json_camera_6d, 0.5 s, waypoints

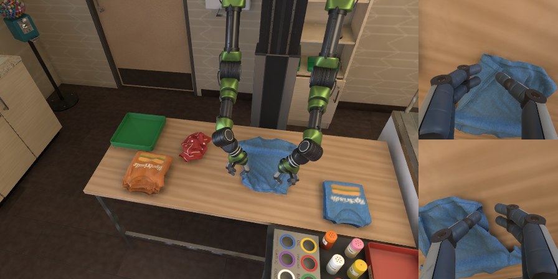R 137 160 1352, 6 68 73, -92 -24 30, 21, tips 0 -20 146, 12 19 147, -12 19 147. L 353 196 1300, 6 68 73, -100 1 8, 22, tips 0 20 146, 12 -19 147, -12 -19 147. Base. Camera 1190, -6 -68 -73
{"right": {"position": [0.137, 0.160, 1.352], "rotation": [-0.382, 0.692, -0.613, -0.922, -0.243, 0.301], "gripper": 0.021, "thumb": [0.000, -0.020, 0.146], "index": [0.012, 0.019, 0.147], "middle": [-0.012, 0.019, 0.147]}, "left": {"position": [0.353, 0.196, 1.300], "rotation": [-0.042, 0.732, -0.680, -0.997, 0.013, 0.075], "gripper": 0.022, "thumb": [0.000, 0.020, 0.146], "index": [0.012, -0.019, 0.147], "middle": [-0.012, -0.019, 0.147]}, "base": [0.000, 0.000, 0.000]}

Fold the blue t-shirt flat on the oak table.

{"right": {"position": [0.151, 0.162, 1.353], "rotation": [-0.411, 0.684, -0.603, -0.910, -0.268, 0.317], "gripper": 0.021, "thumb": [0.000, -0.020, 0.146], "index": [0.012, 0.019, 0.147], "middle": [-0.012, 0.019, 0.147]}, "left": {"position": [0.349, 0.193, 1.307], "rotation": [0.025, 0.731, -0.682, -0.998, 0.062, 0.030], "gripper": 0.022, "thumb": [0.000, 0.020, 0.145], "index": [0.012, -0.019, 0.147], "middle": [-0.012, -0.020, 0.146]}, "base": [0.000, 0.000, 0.000]}
